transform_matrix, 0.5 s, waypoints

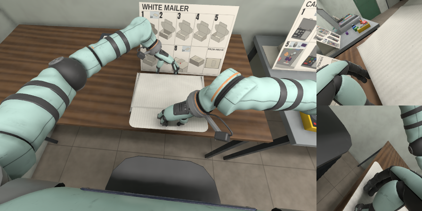R 285 -17 168, 5 0 -100, -2 100 0, 26, tips 13 19 104, 18 59 105, 3 58 105. L 542 18 95, -24 0 -97, -8 100 2, 64, tips 12 -2 105, 17 -78 106, 3 -79 105. Base. Head 6 54. Camera 130 7 568, 47 6 -88, 10 -100 -1
right matrix: -0.999 -0.016 0.050 0.285 -0.016 1.000 -0.001 -0.017 -0.050 -0.002 -0.999 0.168; gripper: 0.026; thumb: 0.013 0.019 0.104; index: 0.018 0.059 0.105; middle: 0.003 0.058 0.105
left matrix: -0.968 -0.077 -0.239 0.542 -0.079 0.997 -0.002 0.018 0.239 0.017 -0.971 0.095; gripper: 0.064; thumb: 0.012 -0.002 0.105; index: 0.017 -0.078 0.106; middle: 0.003 -0.079 0.105
base: 0.000 0.000 0.000
head: 0.098 0.949

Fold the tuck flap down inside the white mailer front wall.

right matrix: -0.998 -0.024 -0.065 0.271 -0.024 1.000 -0.004 -0.022 0.065 -0.003 -0.998 0.145; index: 0.019 0.059 0.105
left gripper: 0.050; thumb: 0.013 -0.014 0.105; index: 0.017 -0.070 0.106; middle: 0.003 -0.076 0.105
